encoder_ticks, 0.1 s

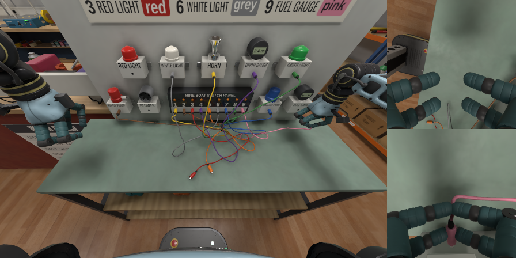R joints 110 67 -113 73 -81 87 94, 510 -480 102, 2 1 -100, 0 100 1, 0, tips 19 -5 108, 19 7 108, -19 11 108, -19 -12 108. L joints 121 80 -94 120 -71 110 59, 363 326 221, 0 0 -100, 96 27 0, 25, tips 19 21 109, 19 -21 109, -19 -21 109, -19 21 109. Torso joints 644. Base. Head 0 48. Camera 132 0 503, 67 0 -74, 0 -100 0
3304,2806,762,2877,1127,3038,3123,0,19,-5,108,19,7,108,-19,11,108,-19,-12,108,3422,2958,982,3415,1237,3299,2718,25,19,21,109,19,-21,109,-19,-21,109,-19,21,109,644,0,0,2048,2047,2595

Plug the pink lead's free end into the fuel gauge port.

3290,2771,766,2828,1132,3030,3105,0,19,2,103,19,-4,100,-19,0,100,-19,-1,100,3423,2959,982,3416,1237,3299,2718,26,19,22,109,19,-21,109,-19,-21,109,-19,21,109,644,0,0,2048,2046,2594
